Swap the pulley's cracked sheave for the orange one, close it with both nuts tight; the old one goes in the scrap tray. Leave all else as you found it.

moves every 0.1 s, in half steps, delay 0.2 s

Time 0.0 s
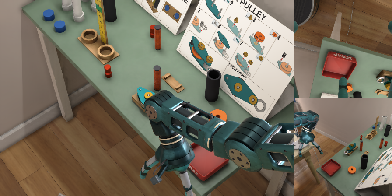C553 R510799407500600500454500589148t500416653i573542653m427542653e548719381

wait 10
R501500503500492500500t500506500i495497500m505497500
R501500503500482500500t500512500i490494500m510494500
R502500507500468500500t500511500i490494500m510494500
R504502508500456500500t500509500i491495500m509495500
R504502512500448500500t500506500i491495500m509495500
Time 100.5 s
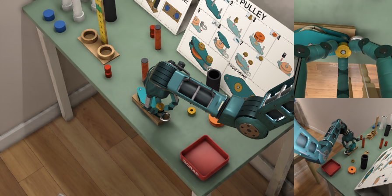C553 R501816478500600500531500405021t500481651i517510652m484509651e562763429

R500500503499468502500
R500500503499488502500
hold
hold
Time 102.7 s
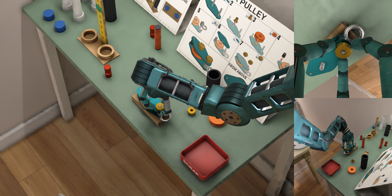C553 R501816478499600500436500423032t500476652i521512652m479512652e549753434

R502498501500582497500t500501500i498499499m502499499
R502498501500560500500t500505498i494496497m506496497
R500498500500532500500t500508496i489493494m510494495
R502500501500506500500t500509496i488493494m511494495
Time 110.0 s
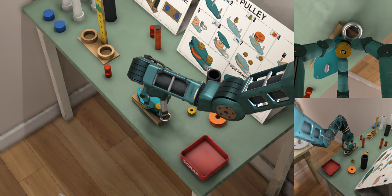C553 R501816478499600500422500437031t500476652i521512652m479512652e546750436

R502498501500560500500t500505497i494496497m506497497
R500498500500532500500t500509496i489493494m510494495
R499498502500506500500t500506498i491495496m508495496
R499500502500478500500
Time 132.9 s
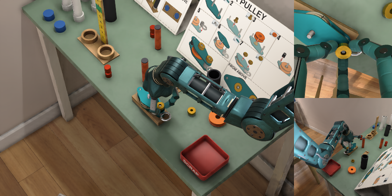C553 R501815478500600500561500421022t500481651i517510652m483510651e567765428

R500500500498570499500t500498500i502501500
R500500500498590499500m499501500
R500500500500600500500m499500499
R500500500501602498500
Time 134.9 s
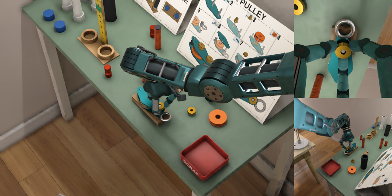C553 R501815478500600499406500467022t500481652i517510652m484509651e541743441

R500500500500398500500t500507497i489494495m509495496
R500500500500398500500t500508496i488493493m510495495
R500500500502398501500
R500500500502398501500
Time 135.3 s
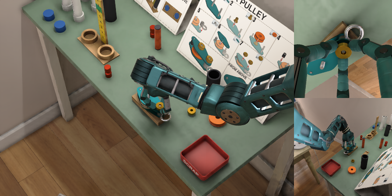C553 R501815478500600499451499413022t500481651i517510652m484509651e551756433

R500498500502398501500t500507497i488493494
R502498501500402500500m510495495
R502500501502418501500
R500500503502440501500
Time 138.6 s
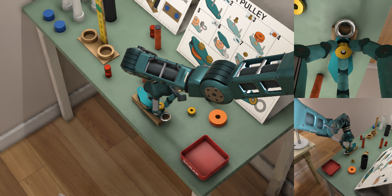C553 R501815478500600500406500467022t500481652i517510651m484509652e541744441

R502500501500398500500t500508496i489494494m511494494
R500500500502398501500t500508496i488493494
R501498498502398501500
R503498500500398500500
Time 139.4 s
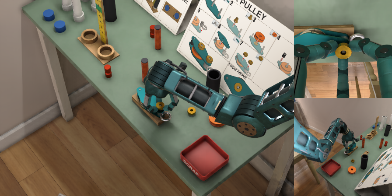C553 R501815478501600500521499402021t500481651i517510651m484509651e562763429

R500500503499468502500
R500500503500488500500
R499500502500498500500t500507498i489494495m510495495
Rt500508497i488494494m512494494
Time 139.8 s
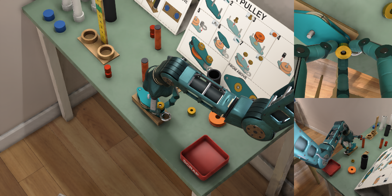C553 R501815478500600500562500421021t500481651i517510651m484509651e567765429

Rt500506498i491495496m509495496
R502500501498504499500t500502499i497498499m503498499
R502500501498508499500t500499500i501500500m499500500
R500500500500522500500t500498500
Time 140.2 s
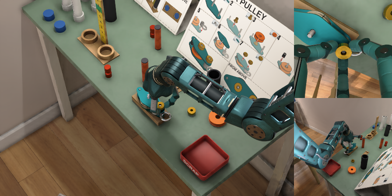C553 R501815478500600500563501422021t500482651i517510651m484509651e567765428

R500500500500538500500t500498499i502501499m499501499
R500500500500560500500t500498499m499501499
R500500500498578499500i502501500
R500502500498586499500t500499500
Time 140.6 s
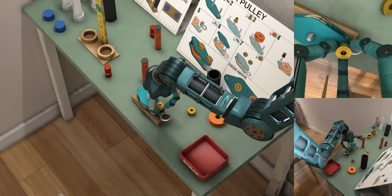C553 R501815478500600500551500414026t500479651i519511652m482511652e566765428

R500500500501588498500t500499501i500500501m500500501
R500500500501588498500t500501501i498499501m502499501
R500500500500586500500t500502501
R498500499500572500500t500503501i497498501m503498501
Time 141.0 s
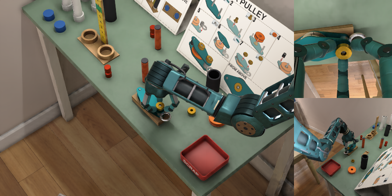C553 R501815478500600500495500400029t500478651i520512652m481511651e559761430

R500498500500552500500t500501500i498499499m502499499
R499498502498526499500t500503498i494496497m507496497
R500500500498504499500t500507496i489494494m510494494
R500500500500476500500t500505498i491495496m508495496
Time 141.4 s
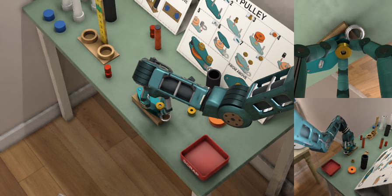C553 R501815478499600500447500415025t500480653i519511653m482510653e551755433

R500498500500450500500
R500498500500420500500t500504498
R500498500500398500500
R503500500500386500500t500506498i491494496m508495496
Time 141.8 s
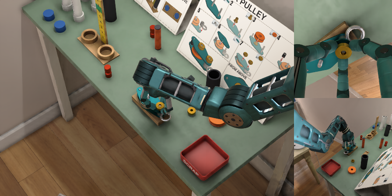C553 R501815478500600500459500409023t500481651i518510652m484509652e553757432

R502500501502388501500t500507497i490494494m510494495
R502500501502408501500t500508497i488493494m511493494
R502500501500432503500
R502494501499464502500
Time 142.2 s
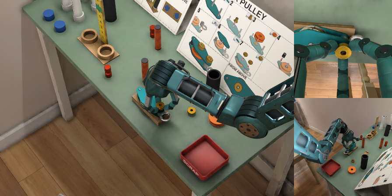C553 R501815478501600500532499405022t500481651i517510652m484509652e563763429

R502490501500486500500
R500492500500498500500
Rt500504498i493496497m507496497
hold
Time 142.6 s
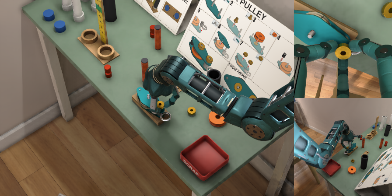C553 R501814478500600500560500420022t500481651i517510651m484509652e567765429

hold
R500496500
R499490502
R499482502
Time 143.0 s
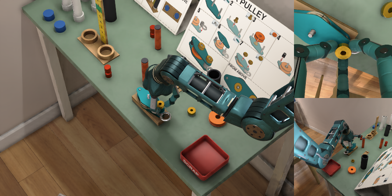C553 R501814478500600500560500420023t500481651i517510652m483510652e567765429

R502474501
R505468496500502500500
R512464491500506500500
R526470482498514499500
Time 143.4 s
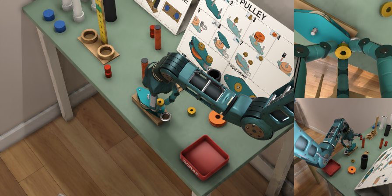C553 R501811478500600500560500420023t500481651i517510652m483510652e566765429

R542478472498524499500
R555490464500532500500
R559502462500534500500t500505498i492494496m508494496
R554522466498530499500t500507497i490493495m510494495
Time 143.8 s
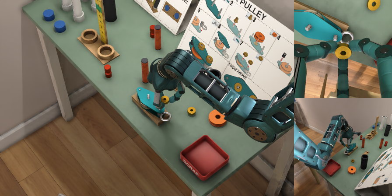C553 R506804475500600500552500415023t500481651i517510652m483510652e569766427

R541542473498522499500t500508497i489493494m511493494
R522566484500514497500t500506497i491494495m509494495
R508582493t500504498i493495496m507495496
R501576498i493495497m507495497
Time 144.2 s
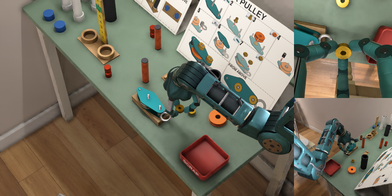C553 R517808468499600500533500406022t500481651i517510652m484509652e578770420

R501560498t500505498i492494496m508495496
R500542500t500507497i491493495m509494495
R500532500t500508497i489492494m511493494
R500520500t500506498i491493496m509494496
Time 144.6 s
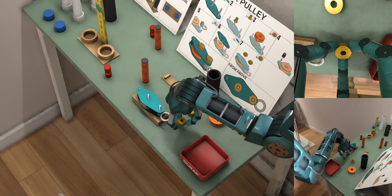C553 R518823467501600500531499405023t500480651i517510652m484509652e580771419

R500512500t500504499i494495497m506495497
R500506500t500504498i494495497m506495497
Ri493495497m507495497
Ri493494496m507495496
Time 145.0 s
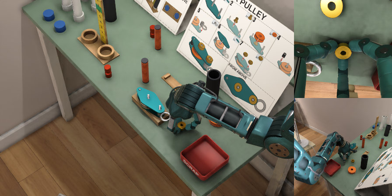C553 R518828467501600500531499405022t500481651i517510652m484509652e581771418

Ri493494496m506495496
Rt500503499i495496498m505496498
Rt500501500i498499500m502499500
Rt500499500i501500500m500500501
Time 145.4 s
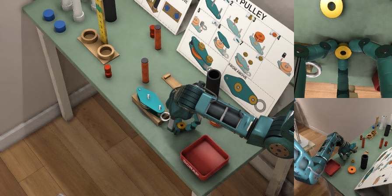C553 R518828467500600500531500405023t500480651i517510651m484509651e581771418

Rt500499500i501501500m499501500
Rt500498500i502501500m498501500
Rt500498500i502501500m497502500
Rt500496500i504502500m496502500
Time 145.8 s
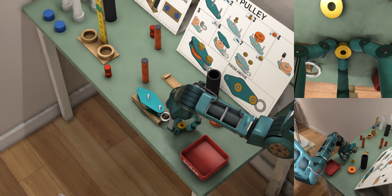C553 R518828467500600500531500405025t500479652i519511652m483510652e581771418

Rt500496500m496502500
Rt500496500i504502500m496502500
hold
R500500500
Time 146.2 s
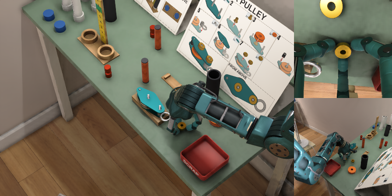C553 R518828467501600500531500405031t500476651i521512652m480511651e581771418

R500494500
R500484500i499500500
R500470500t500504499i494496498m506497498
R499458502500500503500t500508498i488493496m511493496
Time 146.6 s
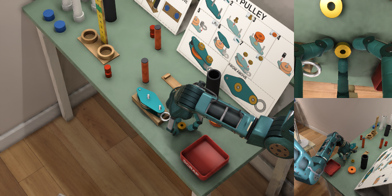C553 R518828467501600500531500405036t500473651i523514652m478513651e581771418

R496448505t500499500i500500501m500500501
R491444508500502500500t500493502i508505503m491505503
R474446523500504500500t500486502i515509503m484509503
R458456538500506500500t500484501i516509501m484509501
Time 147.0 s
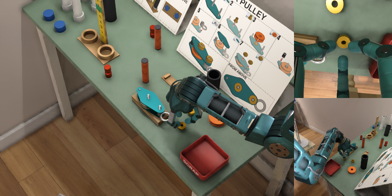C553 R518819468499600500531500405026t500477651i518510650m483510650e581771418

R440470558498510499500t500483500i516509500m484509500
R429480569501512498500t500486500i513508500m487508500
R428486571500512500500
R434488563500510500500
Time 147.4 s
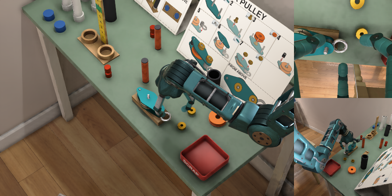C553 R508811476500600500525500403068t500457652i536521653m464521653e571767425

R451490548502508501500
R468492531
R486496515502502501500
hold
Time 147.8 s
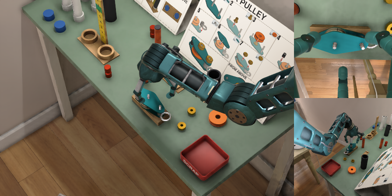C553 R496808488500600500519500402081t500451652i542524653m458524652e556757435

R500500500
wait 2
R498508499
R498516499500498500500
R500528500
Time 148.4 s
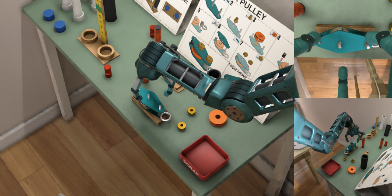C553 R495808489500600500518500402081t500451652i542524653m458524652e554756437

R500536500500498500500
R500540500
R500536500
R500526500
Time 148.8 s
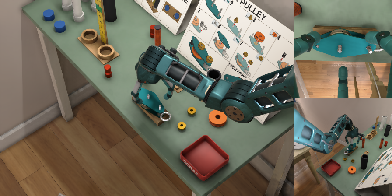C553 R495813489500600500519500402081t500451652i542524653m458524652e554756437

R500516500
hold
R500502500
hold
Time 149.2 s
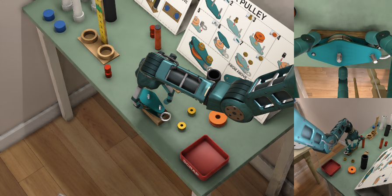C553 R494819489500600500520500402081t500451652i542524653m458524652e554756437

Rt500506500i495497500m505497500
Rt500511500i490494500m510494500
Rt500512500i490494500m510494500
Rt500512500i489494500m510494500
Rt500500499i499499499m502499499
